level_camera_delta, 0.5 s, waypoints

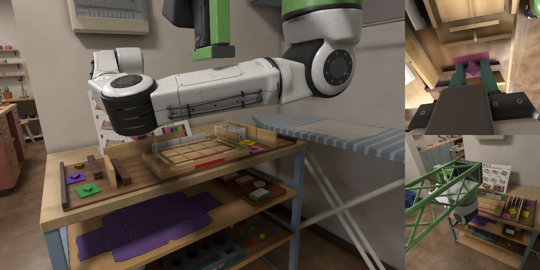R -215 183 739, 0 100 0, 55 0 -84, 31. Base. Camera 1162, -1 26 97, 100 5 0

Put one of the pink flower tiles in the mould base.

R556486555495502502486 B500500500
